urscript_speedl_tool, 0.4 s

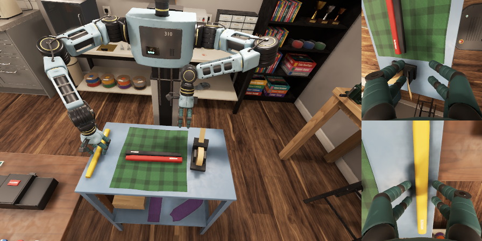R -346 677 432, 0 100 0, -100 0 2, 40, tips 19 -28 131, 19 28 131, -19 28 131, -19 -29 131. L 52 564 532, -2 96 -29, 5 29 95, 45, tips 19 21 131, 19 -40 131, -19 -40 131, -19 21 131. Base. Camera 696, 4 73 69, 100 -6 0

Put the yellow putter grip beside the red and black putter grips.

speedl(in_tool([0.000, -0.001, 0.000, 0.00, 0.00, 0.00]), a=5) # right
rq_move(163) # right
set_thumb([0.000, 0.000, 0.000]) # right
set_index([0.000, 0.000, 0.000]) # right
set_middle([0.000, 0.000, 0.000]) # right
set_ring([0.000, 0.000, 0.000]) # right
speedl(in_tool([-0.133, 0.095, -0.061, -0.53, 0.01, 0.01]), a=5) # left
rq_move(153) # left
set_thumb([0.000, 0.000, 0.000]) # left
set_index([0.000, 0.000, 0.000]) # left
set_middle([0.000, 0.000, 0.000]) # left
set_ring([0.000, 0.000, 0.000]) # left
set_base([0.000, 0.000, 0.000])
